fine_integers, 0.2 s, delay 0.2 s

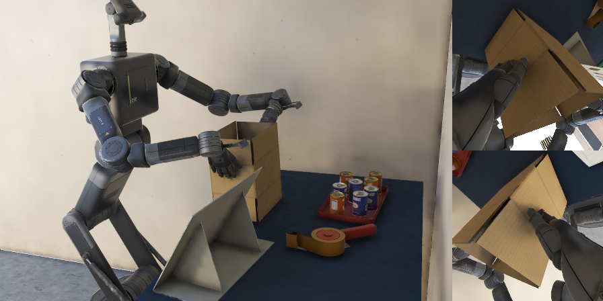R 492 -100 1045, -28 95 14, 4 15 -99, 31, tips 56 104 75, 28 147 93, 5 153 102, -18 145 97, -39 120 88. L 492 169 1044, -28 -95 13, -4 15 99, 31, tips 55 -104 74, 27 -144 96, 5 -155 98, -18 -145 98, -39 -120 88. Base. Camera 1248 -1708 1592, -41 86 -30, 91 42 -4
49211,-9985,104463,-14115,-2636,1652,3131,5552,10371,7486,2765,14661,9304,484,15344,10204,-1788,14509,9721,-3946,12044,8840,49214,16919,104363,14153,-2614,-1654,3091,5529,-10364,7445,2684,-14424,9562,531,-15485,9817,-1782,-14513,9751,-3936,-12044,8841,0,0,0

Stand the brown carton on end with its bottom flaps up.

50516,-12314,104882,-14221,-3246,1265,3095,5618,10335,7438,2760,14864,8907,589,15092,10451,-1791,14460,9787,-3951,12292,8486,50504,19131,104798,14329,-3260,-1283,2756,5478,-10392,7445,2682,-13953,10114,549,-15246,10251,-1778,-14511,9754,-3998,-12321,8471,6,5,-1
